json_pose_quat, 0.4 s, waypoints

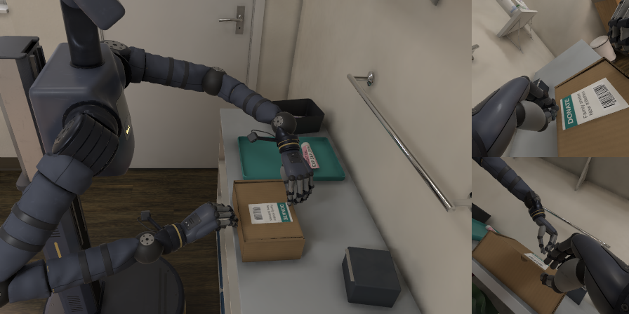R 376 -207 878, 74 31 -59, 54 23 81, 15, tips 15 31 125, 21 62 125, 4 60 126, -13 62 122, -28 64 109. L 567 -155 893, 4 -34 -94, -9 93 -34, 0, tips 15 -45 122, 22 -52 126, 3 -49 125, -13 -51 122, -27 -53 109. Base. Camera 258 -911 1611, 15 79 -59, 99 -14 6
{"right": {"position": [0.376, -0.207, 0.878], "rotation": [0.251, 0.491, 0.744, 0.377], "gripper": 0.015, "thumb": [0.015, 0.031, 0.125], "index": [0.021, 0.062, 0.125], "middle": [0.004, 0.060, 0.126], "ring": [-0.013, 0.062, 0.122], "little": [-0.028, 0.064, 0.109]}, "left": {"position": [0.567, -0.155, 0.893], "rotation": [0.009, -0.048, 0.984, -0.174], "gripper": 0.000, "thumb": [0.015, -0.045, 0.122], "index": [0.022, -0.052, 0.126], "middle": [0.003, -0.049, 0.125], "ring": [-0.013, -0.051, 0.122], "little": [-0.027, -0.053, 0.109]}, "base": [0.000, 0.000, 0.000]}

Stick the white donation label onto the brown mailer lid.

{"right": {"position": [0.378, -0.127, 0.833], "rotation": [0.242, 0.480, 0.753, 0.379], "gripper": 0.000, "thumb": [0.015, 0.040, 0.125], "index": [0.021, 0.053, 0.126], "middle": [0.004, 0.051, 0.126], "ring": [-0.013, 0.054, 0.122], "little": [-0.028, 0.054, 0.109]}, "left": {"position": [0.567, -0.156, 0.892], "rotation": [0.009, -0.049, 0.984, -0.174], "thumb": [0.015, -0.043, 0.123], "index": [0.021, -0.050, 0.125], "middle": [0.003, -0.050, 0.125]}}
